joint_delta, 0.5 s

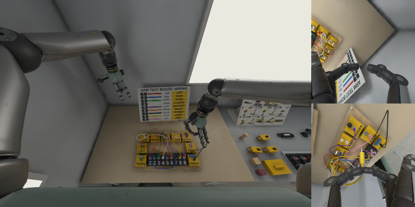R joints 98 49 -114 115 -68 13 -66, 410 -208 223, -23 18 -96, -76 -65 6, 0, tips 0 -9 130, 23 98 133, 0 5 132, -23 99 133. L joints 111 23 -124 67 -74 28 -13, 658 238 341, 0 -1 -100, 82 57 0, 16, tips 0 18 129, 23 -103 129, 0 -16 131, -23 -103 129. Torso joints 840. Base. Head 0 49. Camera 133 -1 804, 66 0 -75, 0 -100 0

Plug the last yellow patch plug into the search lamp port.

R337379504258622600370501t500508494i500504495m500486490r500505495 L501502501503500499501499t500501500i500500500m500500500r500500500 B500500500 E501500
